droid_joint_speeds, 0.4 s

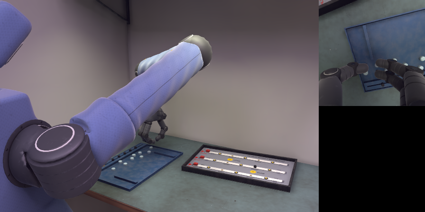R joints 111 14 -118 81 -72 24 0, 877 -34 67, -1 -1 -100, -91 41 0, 15, tips 0 -20 159, 15 18 161, -15 18 160. Torso joints 540. Base. Camera -411 -719 635, 86 44 -26, 44 -90 -3

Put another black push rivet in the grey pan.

[-0.06, -0.32, 0.05, -0.22, 0.01, 0.05, 0.10, 0.90, 0.000, 0.000, 0.000, 0.000, 0.000, 0.000, 0.000, 0.000, 0.000, -0.003, 0.000, 0.000, 0.000]
